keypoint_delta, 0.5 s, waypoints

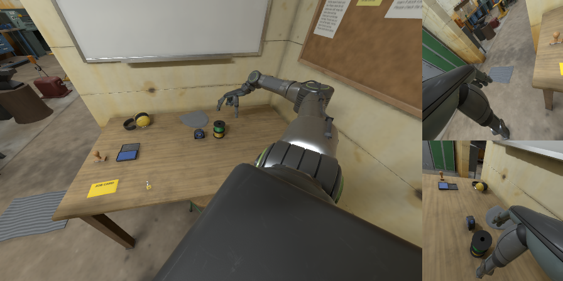R 102 495 806, -19 96 -22, -82 -3 58, 114, tips 18 -10 148, 28 121 149, 7 122 149, -12 49 77, -25 47 71. L -705 440 87, 0 100 0, 82 0 -58, 114, tips 18 13 147, 25 -124 148, 5 -125 149, -15 -125 145, -33 -123 122. Camera 1427, 0 67 74, 100 0 0

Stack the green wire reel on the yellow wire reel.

R515485499504500496497500501t500500500i500501500m500500500r500500501l500500500 L500500500
